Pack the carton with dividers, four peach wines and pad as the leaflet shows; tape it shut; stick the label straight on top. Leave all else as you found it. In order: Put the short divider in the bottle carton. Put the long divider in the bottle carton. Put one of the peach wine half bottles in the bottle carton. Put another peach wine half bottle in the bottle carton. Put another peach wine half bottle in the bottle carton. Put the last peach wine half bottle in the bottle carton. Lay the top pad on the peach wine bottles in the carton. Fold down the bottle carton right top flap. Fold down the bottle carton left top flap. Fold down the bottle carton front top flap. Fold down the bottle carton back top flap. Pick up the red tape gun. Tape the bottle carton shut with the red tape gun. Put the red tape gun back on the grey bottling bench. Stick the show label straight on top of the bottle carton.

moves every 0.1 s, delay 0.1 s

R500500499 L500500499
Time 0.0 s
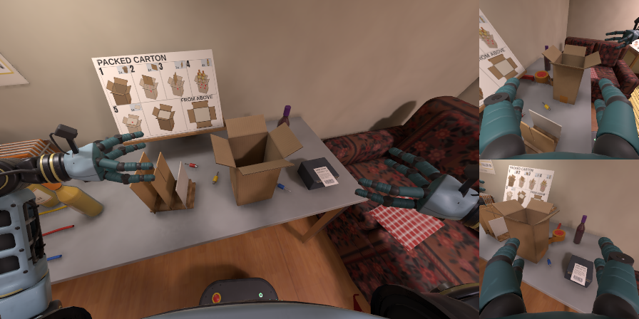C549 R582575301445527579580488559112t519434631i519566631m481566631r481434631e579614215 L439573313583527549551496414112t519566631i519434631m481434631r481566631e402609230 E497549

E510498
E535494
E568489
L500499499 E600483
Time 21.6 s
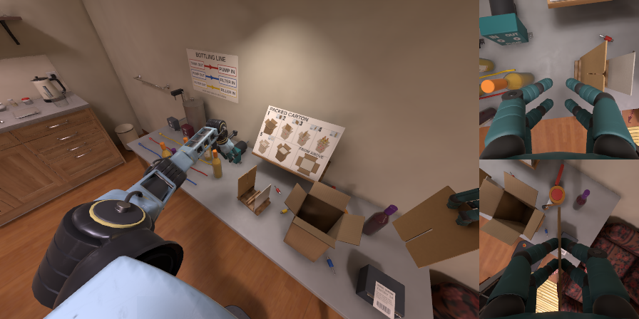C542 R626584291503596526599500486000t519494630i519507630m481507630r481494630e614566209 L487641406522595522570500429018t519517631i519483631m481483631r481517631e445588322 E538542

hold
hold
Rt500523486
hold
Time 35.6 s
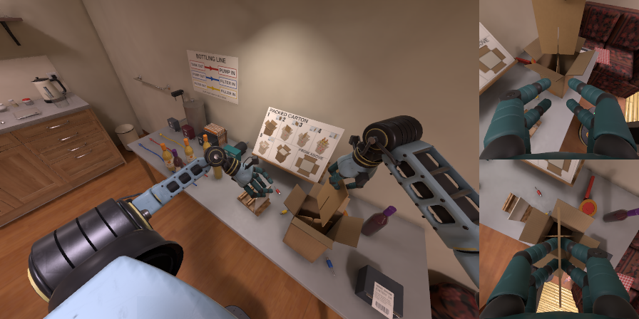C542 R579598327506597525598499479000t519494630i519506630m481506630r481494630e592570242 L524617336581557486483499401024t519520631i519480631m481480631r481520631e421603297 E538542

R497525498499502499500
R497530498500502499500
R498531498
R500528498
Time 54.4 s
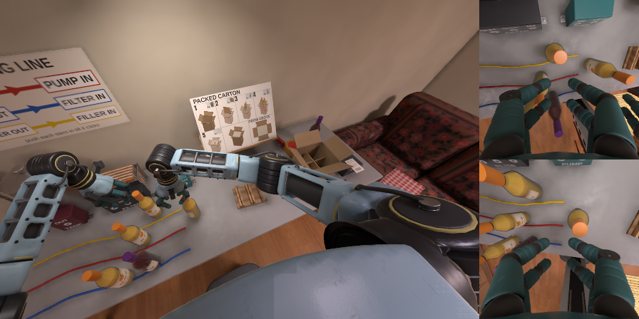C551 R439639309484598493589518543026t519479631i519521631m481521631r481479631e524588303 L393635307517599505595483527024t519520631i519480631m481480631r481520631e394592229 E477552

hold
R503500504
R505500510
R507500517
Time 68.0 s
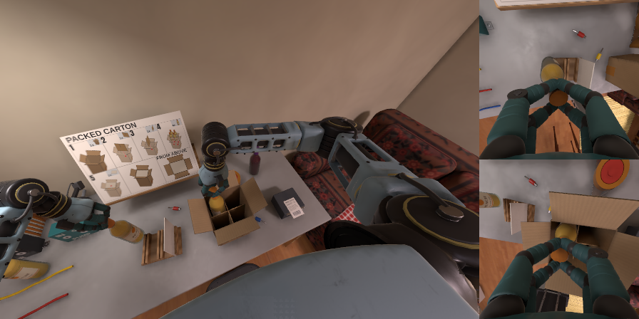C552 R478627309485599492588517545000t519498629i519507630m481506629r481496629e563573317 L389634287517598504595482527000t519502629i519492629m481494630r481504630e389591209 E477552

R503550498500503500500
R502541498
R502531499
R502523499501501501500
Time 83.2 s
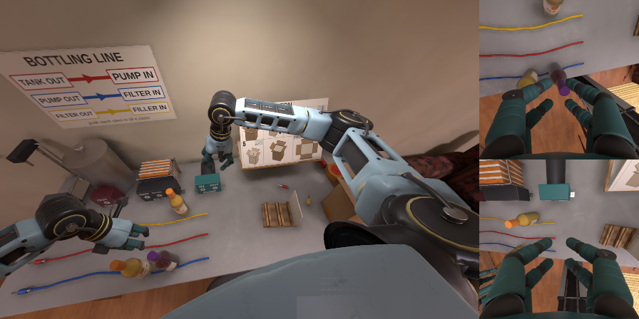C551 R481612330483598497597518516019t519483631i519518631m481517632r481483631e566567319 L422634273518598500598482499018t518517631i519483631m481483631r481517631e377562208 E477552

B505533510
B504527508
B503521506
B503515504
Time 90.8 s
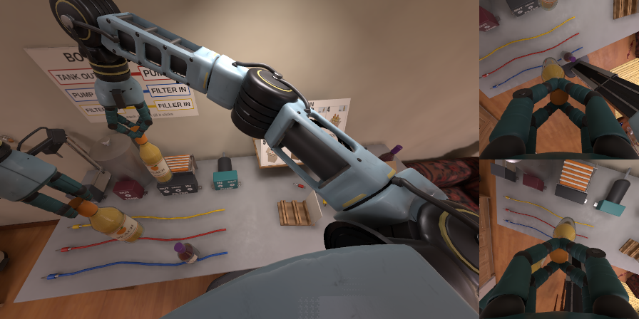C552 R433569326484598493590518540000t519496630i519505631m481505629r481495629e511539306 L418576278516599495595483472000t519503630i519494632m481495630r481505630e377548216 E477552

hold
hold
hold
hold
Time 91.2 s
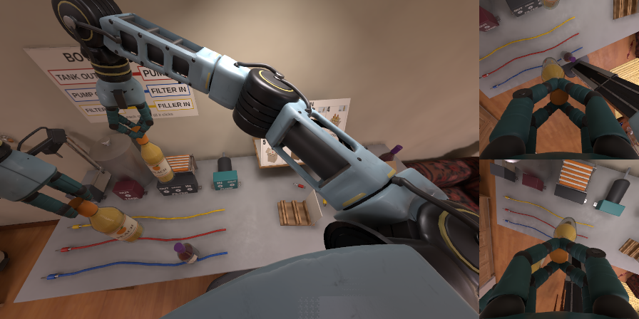C552 R433569325484598493590518540000t519496630i519505631m481505629r481495629e512539306 L418576278516599495595483472000t519503630i519494632m481495630r481505630e377548216 E477552

B499498500
B497494500
B494489500
B491484500
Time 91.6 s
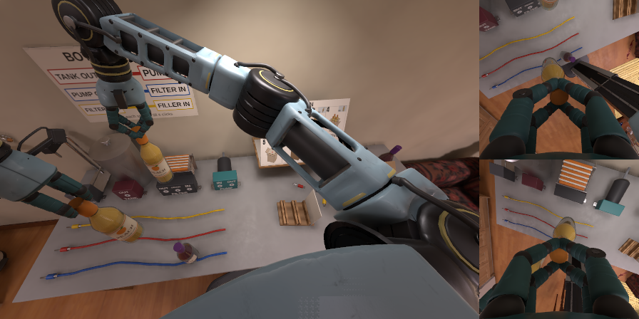C552 R434569325484598493590517540000t519496630i519505631m481505629r481495629e514539307 L419577278517598495595483472000t519503630i519494632m481495630r481505630e378548216 E477552

B489479500
B486474500
B483469500
B481464500
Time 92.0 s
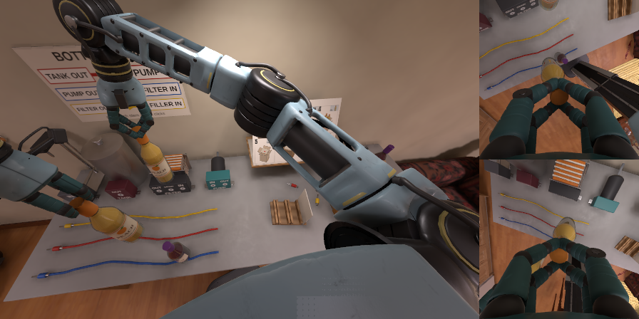C552 R434569325484598493590518540000t519496630i519505631m481505629r481495629e513539307 L419576278516599495595483472000t519503630i519494632m481495630r481505630e377548216 E477552

B479460501
B477456501
B475453500
B473449500
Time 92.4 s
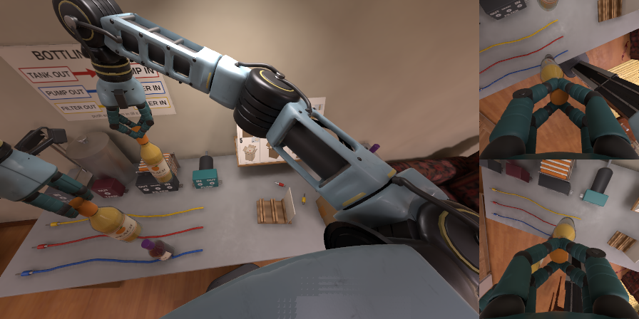C552 R433569326484598493590517540000t519496630i519505631m481505629r481495629e513539307 L419576278517599495595483472000t519503630i519494632m481495630r481505630e377548216 E477552

B471446500
B469442500
B468440500
B466437501
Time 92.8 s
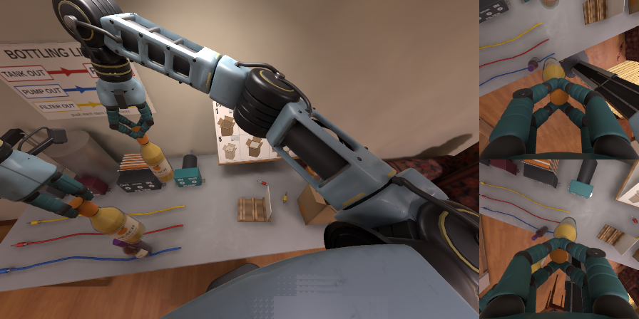C552 R433569325484598493590517540000t519496630i519505631m481505629r481495629e513539307 L419576278517599495595483472000t519503630i519494632m481495630r481505630e377548216 E477552

B465436501
B465434500
B465433500
B464432500
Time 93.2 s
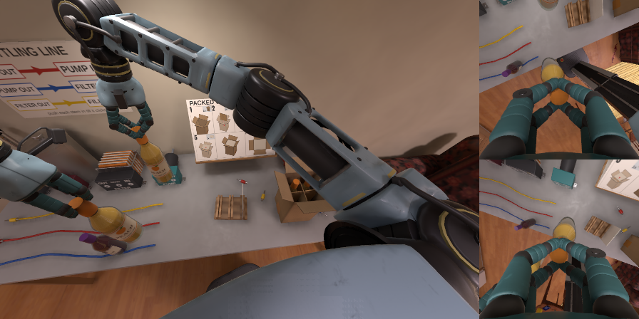C552 R433569326484598493590517540000t519496630i519505631m481505629r481495629e512539307 L418576278516599496595483473000t519503630i519494632m481495630r481505630e377548216 E477552

B463431501
B463431500
B464432500
B464433500
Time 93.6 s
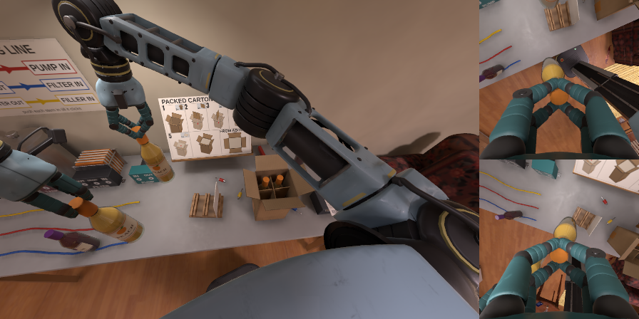C552 R433569325484598493590518540000t519496630i519505631m481505629r481495629e512539306 L418576278516599495595483472000t519503630i519494632m481495630r481505630e376548216 E477552

B465434501
B465435501
B467437500
B468440500
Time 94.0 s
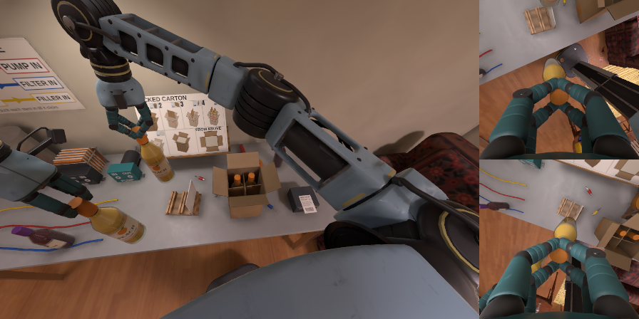C552 R433569325484598493590518540000t519496630i519505631m481505629r481495629e512539306 L418576278516599495595483472000t519503630i519494632m481495630r481505630e376548216 E477552

B469443500
B470445501
B472448501
B475452500
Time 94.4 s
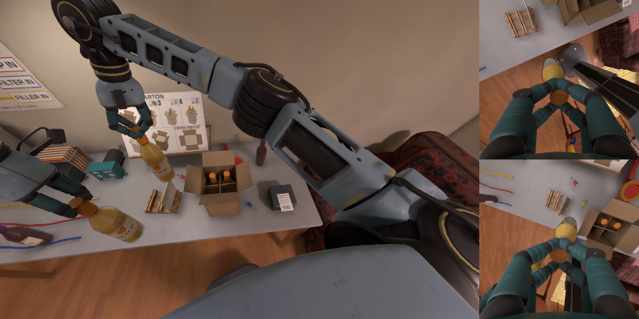C552 R433569325484598493590518540000t519496630i519505631m481505629r481495629e511539306 L418576278516599496595483472000t519503630i519494632m481495630r481505630e376548216 E477552

B477456500
B479460500
B480464500
B483469500
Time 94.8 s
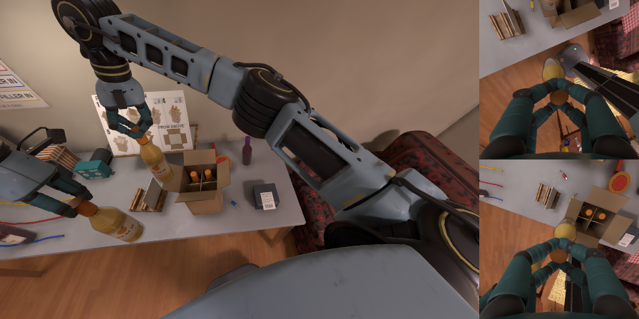C552 R433569326484598493590518540000t519496630i519505631m481505629r481495629e511539306 L418576278516599495595483472000t519503630i519494632m481495630r481505630e376548216 E477552

B486473500
B489478500
B491483500
B494489501
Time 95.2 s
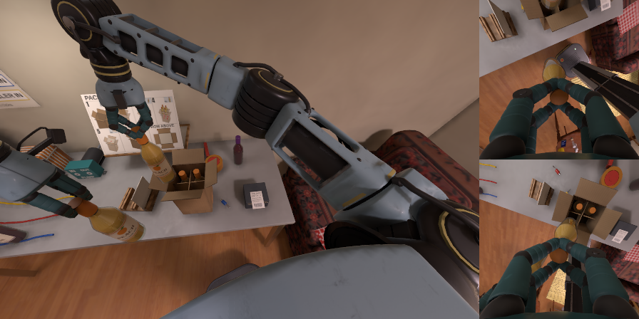C552 R433569326484598493590518540000t519496630i519505631m481505629r481495629e510539306 L418576278516599495595483472000t519503630i519494632m481495630r481505630e376548216 E477552

B496494500
hold
hold
hold
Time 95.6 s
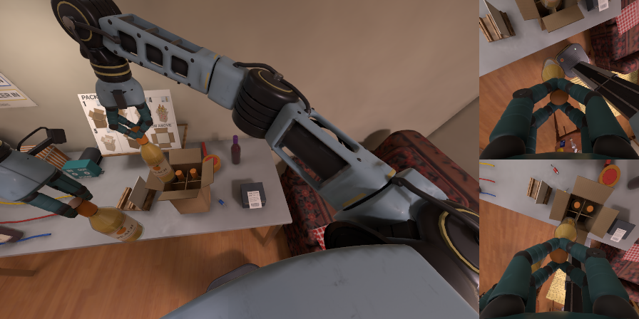C552 R433569325484598493590518540000t519496630i519505631m481505629r481495629e511539306 L418576278516599495595483472000t519503630i519494632m481495630r481505630e376548216 E477552

hold
hold
R506502501500501501500 L504496499
R506508504
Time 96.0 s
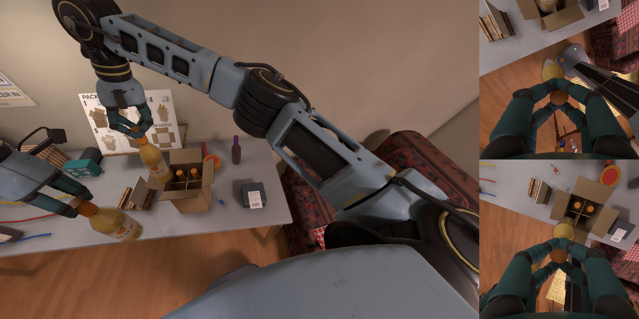C552 R433569326484598493590518540000t519496630i519505631m481505629r481495629e512539307 L418576278516599495595483472000t519503630i519494632m481495630r481505630e377548216 E477552

R507516510
R507521515
R506529513500501500500
R504536508500503500500
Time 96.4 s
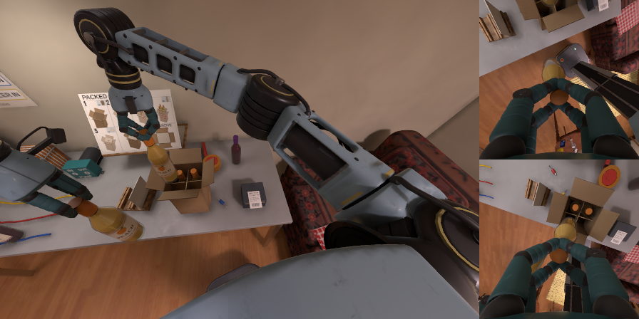C552 R434577330483598493590518539000t519496630i519505631m481505629r481495629e514543308 L418576278516599495595483472000t519503630i519494632m481495630r481505630e377548216 E477552

R503538502500505500500
R503536500500506500500
R503526498500505500500
R504518498
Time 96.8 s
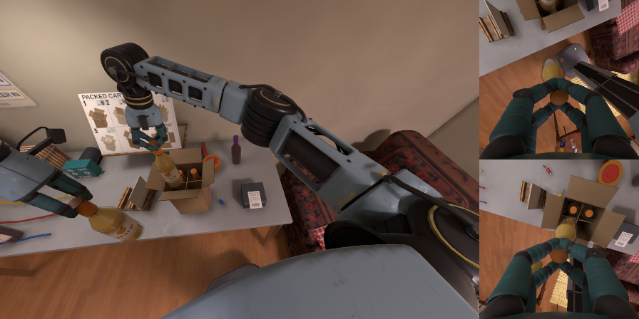C552 R434591331484598494593517534000t519496630i519505631m481505629r481495629e515550310 L418576278516599495595483472000t519503630i519494632m481495630r481505630e377548216 E477552

R503509498500502500500
hold
R503499498
hold
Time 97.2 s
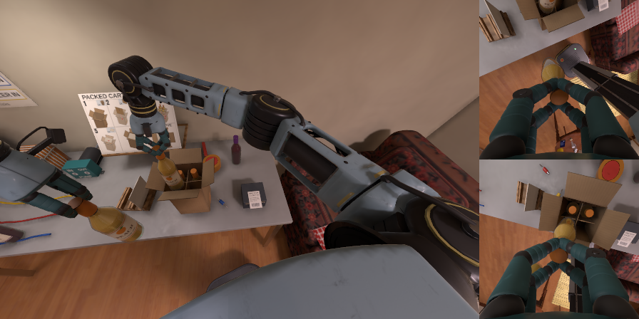C552 R434594331484599494593517532000t519496630i519505631m481505629r481495629e516552310 L418576278516599495595483472000t519503630i519494632m481495630r481505630e377548216 E477552

hold
hold
R501499495
R500502491500500501500
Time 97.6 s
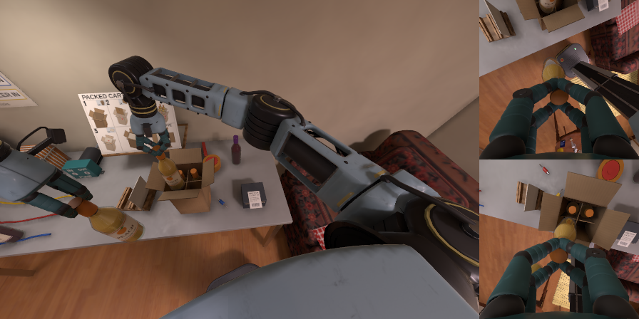C552 R434594331484598494593517532000t519496630i519505631m481505629r481495629e516552310 L418576278516599495595483472000t519503630i519494632m481495630r481505630e376548216 E477552

R499506489
R499509490
R500513493
R501517496
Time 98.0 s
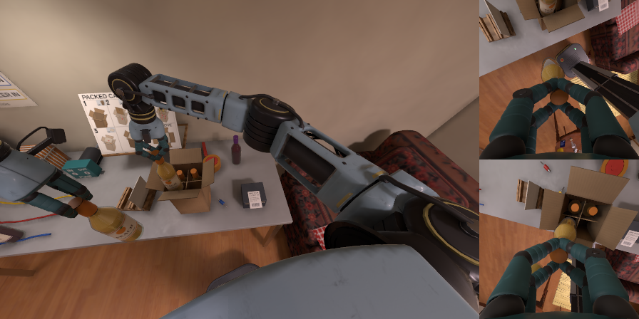C552 R433598328483598494593518532000t519496630i519505631m481505629r481495629e516554310 L418576278516599495595483472000t519503630i519494632m481495630r481505630e377548216 E477552

R503521498501501500500
R503525499
R503534499500503501500
R502543500500505501500
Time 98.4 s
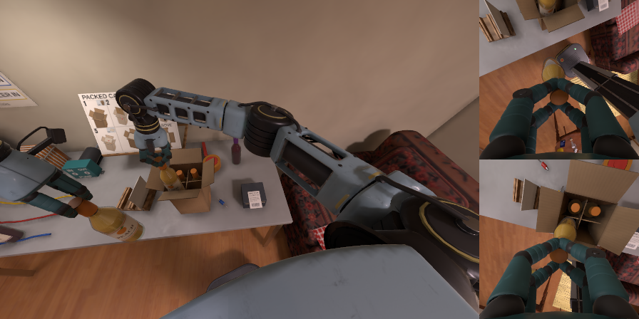C552 R433607328483598495594517531000t519496630i519505631m481505629r481495629e516559310 L418576278516599495595483472000t519503630i519494632m481495630r481505630e377548216 E477552

R502550500500505501500 L502497498
R502553499500505500500
R502555499500504500500
R502555498501504501500
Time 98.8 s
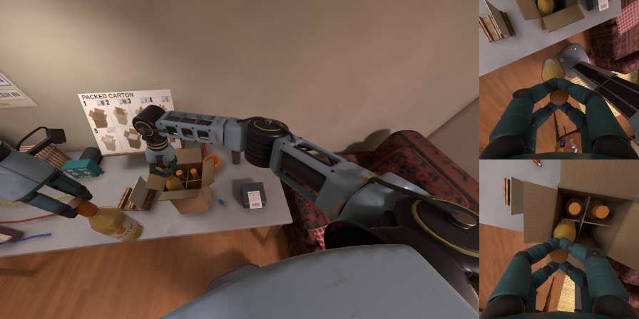C552 R433627329483598495595517525000t519496630i519505631m481505629r481495629e515567307 L418576278516599495595483472000t519503630i519494632m481495630r481505630e377548216 E477552

R502550498501503501500
R503543498
R503532499
R503524499
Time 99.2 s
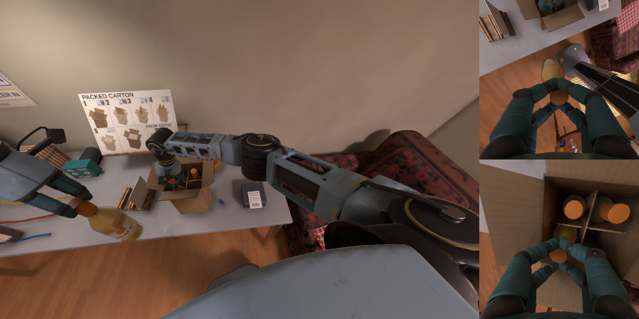C552 R433644329483598496596518522000t519496630i519505631m481505629r481495629e512574303 L418576278516599495595483472000t519503630i519494632m481495630r481505630e377548216 E477552

R502516498
R503513498
hold
R503502499
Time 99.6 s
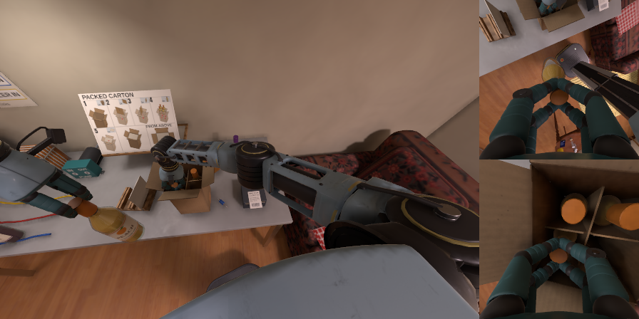C552 R432649329483598496596518523000t519496630i519505631m481505629r481495629e510575300 L418576278516599496595483472000t519503630i519494632m481495630r481505630e377548216 E477552

hold
R503500499500501500500
hold
hold
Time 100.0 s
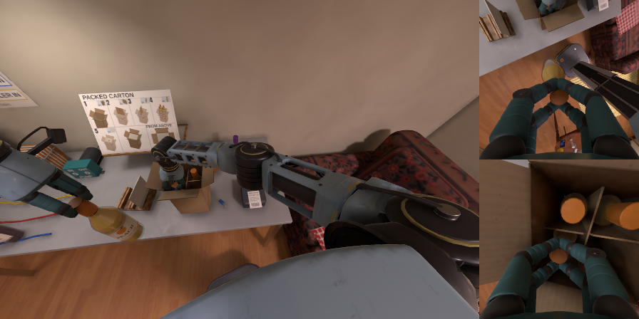C551 R432649329482598496596518522000t519496630i519505631m481505629r481495629e510575301 L418576278516599496595483472000t519503630i519494632m481495630r481505630e376548217 E477552

hold
R502502499t500523485i500464471m500468475r500532475 L508492495501503499500
Rt500516490i500473481m500476484r500524484 L514487489502506497500
Rt500500498i500494495m500495496r500505496 L525478483503511495500
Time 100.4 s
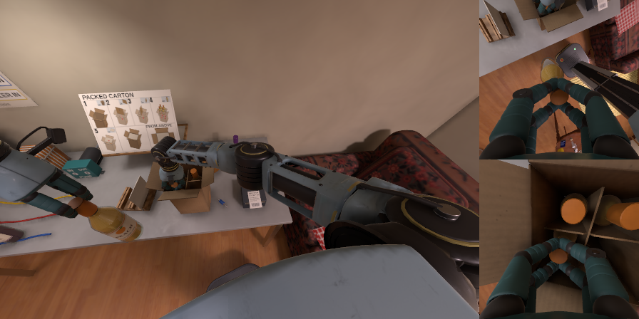C551 R432649329483598496596518522000t519495630i519505630m481505629r481495629e509575300 L420575277517598496594482470000t519503630i519494632m481495630r481505630e376548216 E477552

Rt499489501i500510500m500510501r500490501 L533474481504512493500
Rt499488502i500512501m500512502r500489502 L538476490503506495500
R503500499i500512502r500490503 L536484502501496497500
R503492499i500510502m500510503r500493502 L526494515498487501500
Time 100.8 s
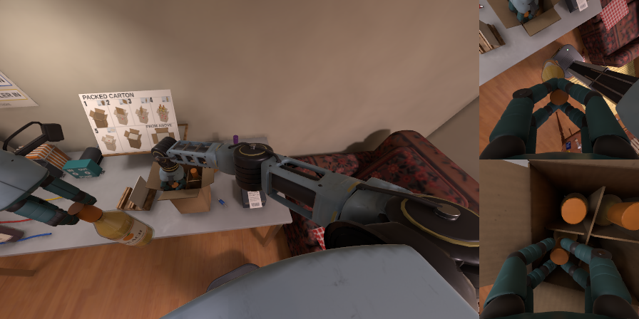C551 R432650330483598497596518522012t518486631i519514631m481514630r481486631e509576300 L431568273522597498590479462000t519503630i519494632m481495630r481505630e377546219 E477552

R503481499i500504501m500505501r500497501 L512501520497482502500
R502468499t500498500i500501500m500501500r500499500 L491503512497484498500
R503457499i500499500 L474501499499490492500
R508447498503499500500t501500500 L463496487501500487500
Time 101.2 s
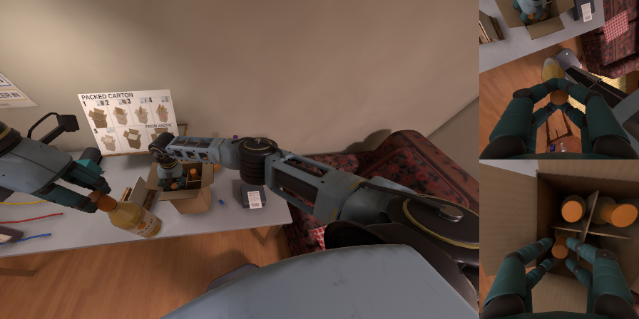C552 R432641329482598497596518522020t518482631i519518631m481518631r481483631e513573303 L430569277525597499595476479000t519503630i519494632m481495630r481505630e377546219 E477552

R516440499506499501500t500501500e529483526 L464493485502508485500
R529440503511498502500 L481495504502510489500
R541443507515498502500 L501499530501508495500
R548447510518497503500 L520503552500505501500e509499555
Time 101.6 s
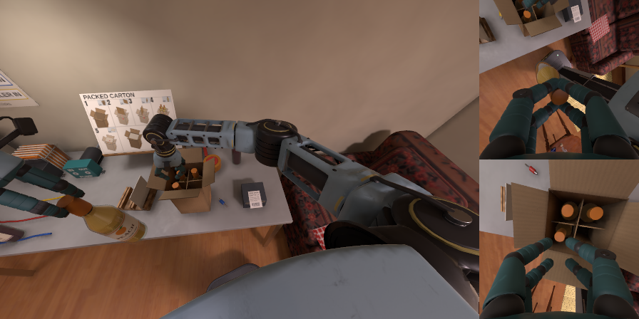C551 R440621331480598509595517526018t518483631i519517631m481517631r481483631e528567316 L422568279538592498588463471000t519503630i519494632m481495630r481505630e377549216 E477552

R551449511519497502500 L531505562500502505500e516496566
R549449510519497502500 L535506563500500507500e522492566
R548448507519498502500 L535505559500499508500
R546446505519498502500 L535505557500498508500
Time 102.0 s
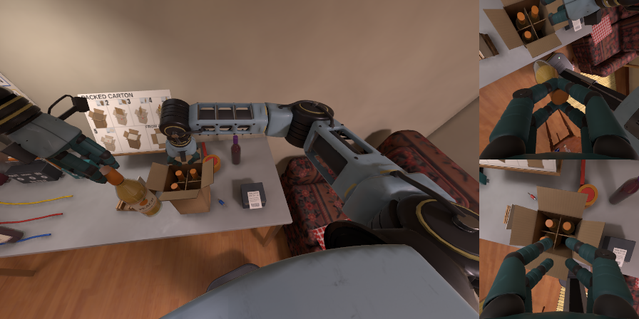C552 R455603334476592530594514532018t518483631i519517631m481517631r481483631e545559320 L431571298532595495590468470000t519503630i519494632m481495630r481504630e382546236 E477552

R545445505519498502500 L536505557501497509500
R545446506519498502500 L537506558501497509500
R545446508519498502500 L537507559501497509500
R545446509518498502500 L535514556501497509500
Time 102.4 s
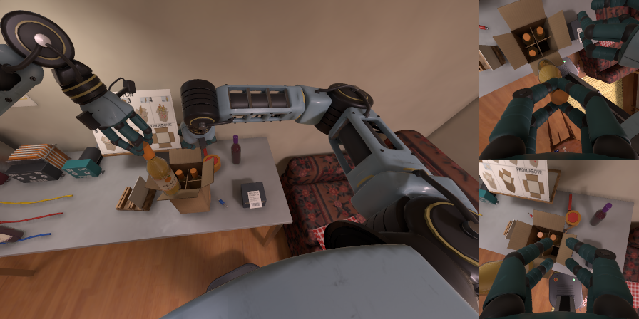C552 R471584337472582550592509537018t518483631i519517631m481517631r481483631e561551321 L442573319524597495593476473000t519503630i519494632m481495630r481504630e397543257 E477552

R543446508518498501500 L531523549501495508500
R540448507517498501500 L521535531501493506500
R535453505516498501500 L511542513502492503500
R526463503512499501500 L503538501502493501500
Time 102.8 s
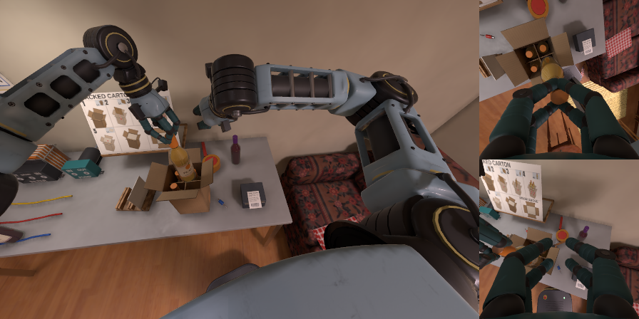C552 R484566340468570564591503541018t518483631i519517631m481517631r481483631e574545317 L449585332517598495596482480000t519503630i519494632m481495630r481504630e408545265 E477552

R517474501509499500500 L499528497502495501500
R509485500505500500500 L499515497501497500500
R505492500 L500507499
hold
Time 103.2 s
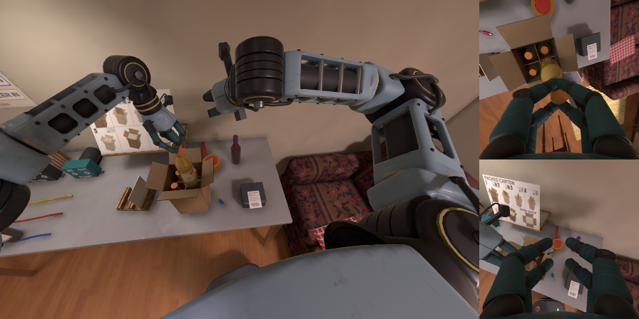C552 R489560341467564570591501542018t518483631i519517631m481517631r481483631e580543315 L450593333517598497597483484000t519503630i519494632m481495630r481504630e408549265 E477552

hold
hold
hold
hold
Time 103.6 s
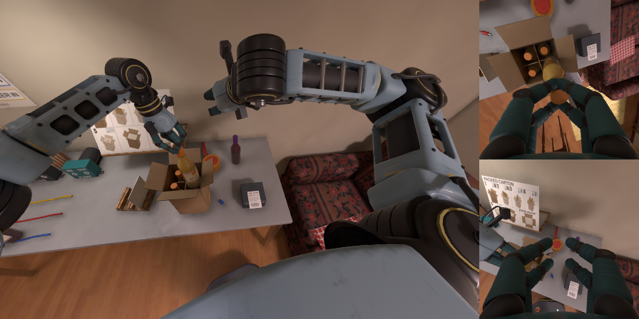C552 R489559341468564570591501542018t518483631i519517631m481517631r481483631e580543315 L450593333517598497597483484000t519503630i519494632m481495630r481504630e408549265 E477552

hold
hold
R499499498
R498499498 L499497497
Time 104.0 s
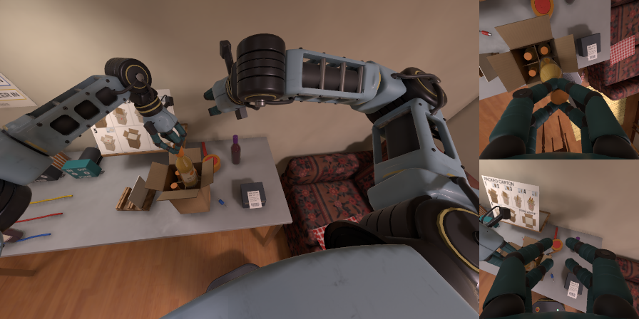C552 R489559341468564570591500542018t518483631i519517631m481517631r481483631e580543315 L450593333517598497597483484000t519503630i519494632m481495630r481504630e408549265 E477552

R497499497 L499497496
hold
hold
hold
